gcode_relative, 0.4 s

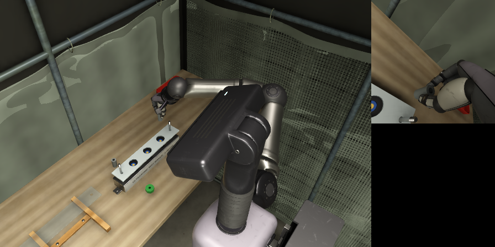R 530 -287 141, 0 0 -100, 98 -19 0, 5, tips 13 26 105, 13 51 105, 5 37 55, -8 34 50. Base. Camera -101 347 977, 44 -55 -71, -79 -62 -1

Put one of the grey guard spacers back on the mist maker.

G91 G1 X-23.4 Y-5.1 Z6.2 A0.1 B-0.4 C5.7 S0.0
M100 (middle) 0.0 0.1 -1.2
M100 (ring) 0.0 0.0 -1.1
